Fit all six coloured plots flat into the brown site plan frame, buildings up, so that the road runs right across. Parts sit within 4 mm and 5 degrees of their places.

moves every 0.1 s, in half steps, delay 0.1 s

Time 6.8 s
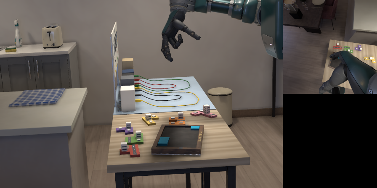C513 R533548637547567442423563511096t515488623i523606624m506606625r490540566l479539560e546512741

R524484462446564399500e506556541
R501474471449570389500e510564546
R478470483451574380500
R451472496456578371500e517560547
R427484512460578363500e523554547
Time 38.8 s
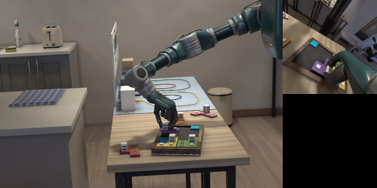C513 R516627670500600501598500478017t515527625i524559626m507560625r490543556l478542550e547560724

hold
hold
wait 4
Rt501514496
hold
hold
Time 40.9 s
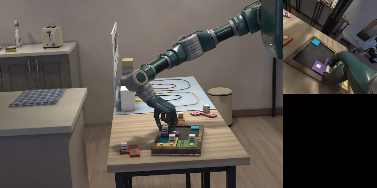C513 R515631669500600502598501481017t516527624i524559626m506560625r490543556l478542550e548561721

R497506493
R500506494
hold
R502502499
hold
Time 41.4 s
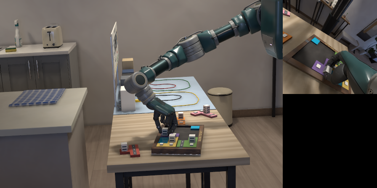C513 R515632668500600503598501481017t516527624i524559626m506560626r490543556l478542550e548562719

hold
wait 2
Rt500507499i499496499m500497499
R502500499t500499500i500499500m500499500
Ri500501500m500501500
R501498497t500499500i500502500m500502500
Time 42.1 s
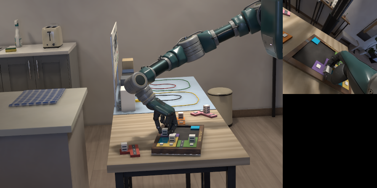C513 R515633669500600502598501481019t516526625i525560627m506561626r490543556l478542550e548562719

R498482494t500498500i500502500m500502500
R493464492500502500500t500497500i500503500m500503500
R484458487500516500500t500493500i499511499m500509499r500498504l501498502
R479468485500534500500t500489500i499515499m500514500r500499504l501498505
R476480484500548500500t500490500i499513499m500513500r500498507l500499504
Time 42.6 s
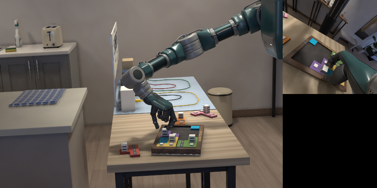C513 R512627667500600502597501474032t515521625i524568626m506568625r490542558l478540552e547560719

R476486484500554500500t500495500m500508500l500499506
R476492484500556500500t500500499r500500503e501498519
R478494483501558502500t500501500r500500502l501500504
R476494484501558502500r500500502
R476496484500556500500
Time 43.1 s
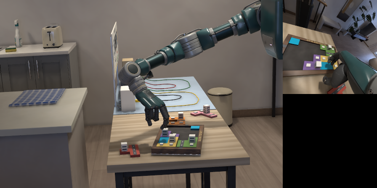C513 R505624663501600502574501432049t515515624i523579625m506579626r490541564l479539559e547559723

R476498484500556500500
R477500481501556502500r500499501
R475500482501556502500e507502527
R476500484499556503500e505502528
R476500484501558502500e506504526
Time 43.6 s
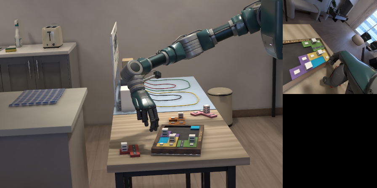C513 R498623659502600501533500406049t515515625i523579625m506579626r490540566l479539560e548561730

R476502484501558502500e505502522
R475502482500558500500e503496518
R475502482501556502500
R475500482501556502500
R476500484501558502500
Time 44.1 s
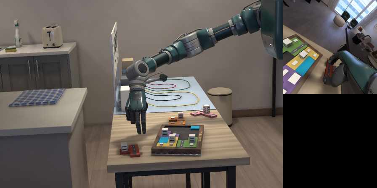C513 R492624655502600500484501401049t515515625i523579625m506579626r490540566l479539560e549561735

R476500484501558502500
R478502483501558502500
R475500482499558503500
R475502482498558501500
R475502482500558500500
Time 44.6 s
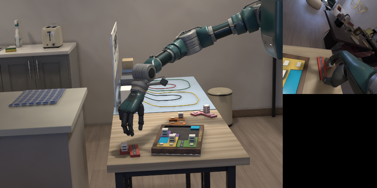C513 R484624651501600498435499424049t515515625i523579625m506579626r490540566l479539560e548558735

R476504484503558501500e491494461
R475502482501558502500
R476504484501558502500
R476506484501558502500
R478508483501556502500
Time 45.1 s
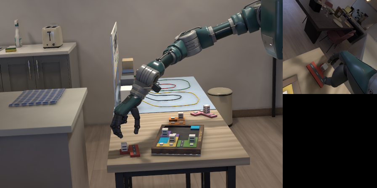C513 R478625648501600498409500459049t515515625i523579625m506579626r490540566l479539560e547558727

R483514485501548502500
R489516489501538502500
R495510493501522502500
hold
hold
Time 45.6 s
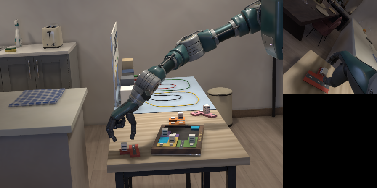C513 R474628645499600499400499491049t515515625i523579625m506579626r490540566l479539560e547561715

hold
hold
hold
R503516501499500498500t500503500i500497500m500497500
R503532501t500505500i500495500m500495500
R504540500t500505500i500495500m500495500
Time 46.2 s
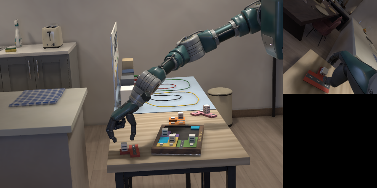C513 R474631646500600498400500491046t515516625i523577625m506577626r490540566l479539560e548561714

R503530497t500505500i500495500m500495500
R504518498t500504500i500495500m500495500
Rt500505500i500495500m500495500e499496492
Rt500505500i500495500m500494500
Rt500505500i500495500m500494500
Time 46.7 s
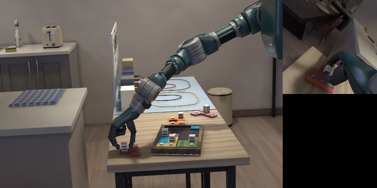C513 R474636645500600498400500491029t516524625i523568625m506568626r490540566l479539560e549563712

Rt499505500i500495500m500494500
Rt499505500i500495500m500494500
Rt500505500i500495500m500494500
Rt500500499i500495500m500499500
Rt500504499i500499500m500498499
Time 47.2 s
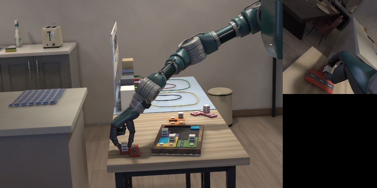C513 R475636645500600498400500491019t515528625i524562626m506562626r490540566l479539560e549563712

Rt501510498i500498499m500496498r500500499l500500499
Rt501515496i499497498m500494497r500500497l500500497
Ri499495498
Ri499494498m499493497r500500497
Rr500500497l501501498
Rl501501498
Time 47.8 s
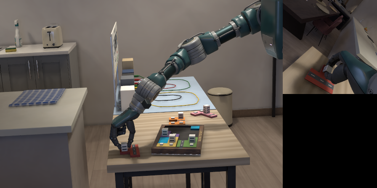C513 R475636645500600498400500491017t515530624i524562625m507562626r490540563l479540557e549564712

Rr500500497l501501498
Rr500500497l500500498
hold
Rr500501498l500500498
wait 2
R504480500r500501499l500501498
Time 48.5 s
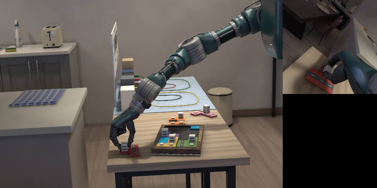C513 R475636645500600498400500491017t515530624i524562625m506562626r490541558l479541553e549563712

R505462502500494500500
R510448504500476500500
R515450505500458500500t500512497r499501499
R522452506500446500500
R529456508500442500500
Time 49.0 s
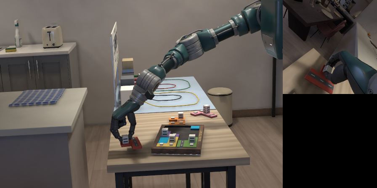C513 R476628646500600498403500476017t515530624i524562625m506562626r490542557l478541551e547560720

R537462511499442498500e495474558
R543470511499444498500e500478554
R548478513499444498500e502482547
R552486511501444497500
R553492513502442499500
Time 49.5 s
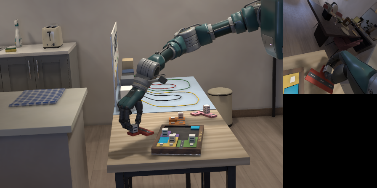C513 R486619649501600499429500429017t515529624i524562625m506562626r490542556l478542551e547554736

R552496511500442500500
R553498513500442500500
R553500513499444498500
R555500512499444498500
R555500512500442500500
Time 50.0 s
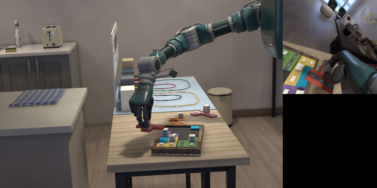C513 R498618653501600500466500406017t515529624i524562625m506562626r490542556l478542551e549555742

R553498513500442500500
R553498513500442500500e501504502
R552498511500444500500
R552498511500444500500
R553500513500444500500
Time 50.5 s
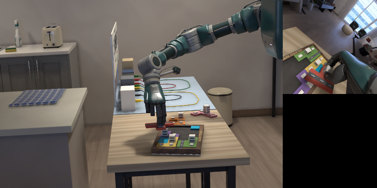C513 R510618656500600500515500401017t515529624i524562625m506562626r490542556l478542551e550557745

R553500513500442500500
R552498511500442500500
R552498511502444499500
R552500511502444499500e494496485
R553502513500444500500e492492486
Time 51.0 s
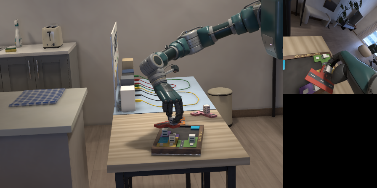C513 R523618660499600500560501420017t515529624i524562625m506562626r490542556l478542551e551559743

R551504514500444500500e494498485
R551506514500444500500e495502483
R550512512500444500500
R547518509500446500500
R535526507502452499500
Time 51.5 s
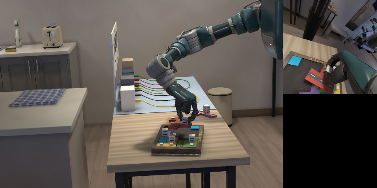C513 R537620663498600499593501462017t515529624i524562625m506562626r490542556l478542551e549559739

R524528505502462499500
R513526501500478500500
R506522500
R504516498
R502510499
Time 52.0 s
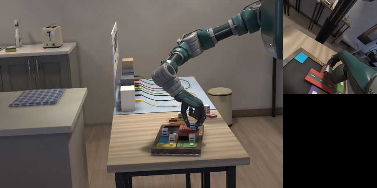C513 R541627665499600499599501484017t515529624i524562625m506562626r490542556l478542551e550562736

hold
R501500497
hold
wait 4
R504504498501502502500
R506508498502504504500
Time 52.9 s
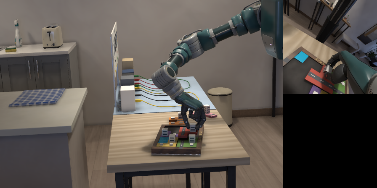C513 R541628665498600499599502484017t515529624i524562625m506562626r490542556l478542551e550562736

R506510498
R503508497
R501508497
R501510497
R503510497
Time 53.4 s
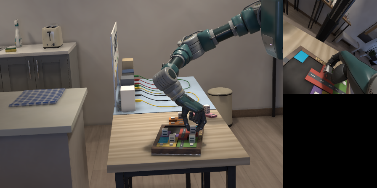C513 R541630664497600500598503482017t515529624i524562625m506562626r490542556l478542551e550563736

R503508497
R503504497
R501504497
hold
hold
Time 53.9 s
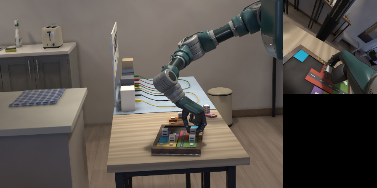C513 R541632664497600500598503482017t515529624i524562625m506562626r490542556l478542551e551564735

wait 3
R502500499t500506499i500497499m500497499
Rt499500500i500499500m500499500
R502502499t500499500i500501500m500501500
R502498499t500499500i500502500m500502500
R503482501t500499500i500503500m500503500e494486502
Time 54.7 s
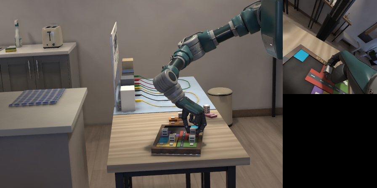C513 R541632664497600500598503482020t514527625i524562625m506562626r490542556l478542551e551564735

R501464508502502499500t500498500i500503500m500503500e493476514
R500454528502514499500t500493500i500508500m500509500r500500503l500499503
R499458550499526498500t501488499i500513500m500513499r500499504
R495472573500540500500r501497505l501498506
R496490586500550500500r500499505l500499504
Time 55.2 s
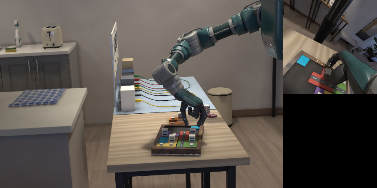C513 R541624669498600501596502474036t514521625i524572625m506572626r490542559l478541553e551560743

R496500592499554498500t500498500m500502500r500500504l500500503e552492608
R494502593499554498500r500501503l500500502e560488605
R494502591500554500500r500500502e563484597
R496504590500554500500r500500502l501500501e569486591
R494502591500554500500l501500501e573482585
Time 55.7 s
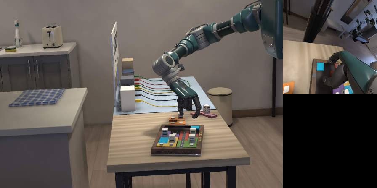C513 R539623693499600501575501434048t515515624i524578625m506578625r490540565l478540558e564557770

R494504593500556500500e576482577
R494504593500556500500e578478570
R494504593500554500500l500500501
R492502592500554500500
R493504589500554500500
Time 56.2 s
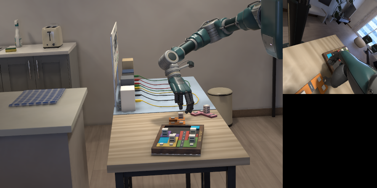C513 R537624717499600500536501407048t515515624i524578625m506578625r490540566l479539559e583552789

R495510584500550500500
R497514572500544500500
R498518548500530500500
R499520524500518500500
R500514506500508500500
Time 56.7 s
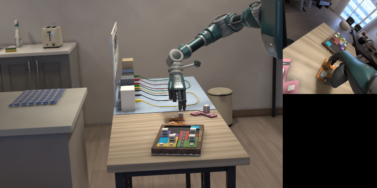C513 R536627736500600500497500400048t515515624i524578625m506578625r490540566l479540560e598547797

hold
hold
hold
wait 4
R500498496
hold
